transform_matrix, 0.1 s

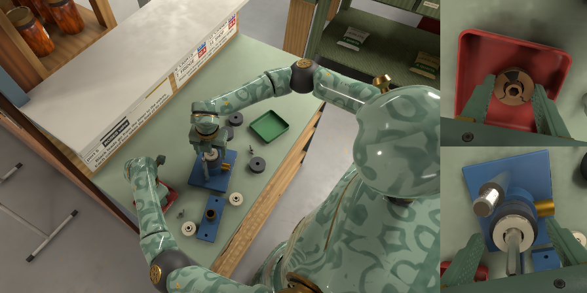R 501 -27 112, 0 0 -100, -89 -46 0, 76. L 564 184 19, 0 0 -100, -100 -9 0, 45. Base. Camera 126 295 942, 38 -37 -85, -76 -65 -5
right matrix: 0.459 -0.888 0.004 0.501 -0.888 -0.459 0.001 -0.027 0.001 -0.004 -1.000 0.112; gripper: 0.076
left matrix: 0.088 -0.996 0.003 0.564 -0.996 -0.088 -0.002 0.184 0.002 -0.003 -1.000 0.019; gripper: 0.045
base: 0.000 0.000 0.000

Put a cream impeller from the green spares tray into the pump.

right matrix: 0.459 -0.888 0.003 0.502 -0.888 -0.459 0.001 -0.027 0.001 -0.003 -1.000 0.114
left matrix: 0.089 -0.996 0.000 0.564 -0.996 -0.089 -0.001 0.184 0.001 0.000 -1.000 0.016; gripper: 0.035
